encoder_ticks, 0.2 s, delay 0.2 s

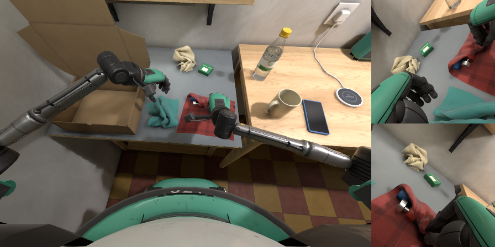R joints 37 45 -71 119 -12 -74 84, 460 -107 32, 28 -2 -96, 96 -8 28, 0, tips 14 39 126, 20 52 126, 2 49 126, -13 47 122, -28 49 109. L joints 43 47 -50 114 48 -62 13, 482 103 99, 1 0 -100, -77 64 0, 44, tips 15 -17 124, 21 -76 125, 4 -76 125, -13 -77 122, -28 -79 109. Torso joints 231. Base. Head 0 55. Camera 127 0 542, 46 0 -89, 0 -100 0
2466,2555,1242,3402,1913,1205,2999,0,14,39,126,20,52,126,2,49,126,-13,47,122,-28,49,109,2532,2585,1482,3347,2593,1343,2199,44,15,-17,124,21,-76,125,4,-76,125,-13,-77,122,-28,-79,109,231,0,0,2048,2049,2673

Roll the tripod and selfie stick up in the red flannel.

2466,2555,1243,3402,1913,1205,2998,0,18,73,111,19,34,118,5,40,122,-13,48,122,-28,49,109,2533,2585,1482,3347,2593,1343,2199,44,15,-18,125,21,-76,125,4,-76,125,-13,-77,122,-28,-78,109,231,0,0,2048,2049,2673
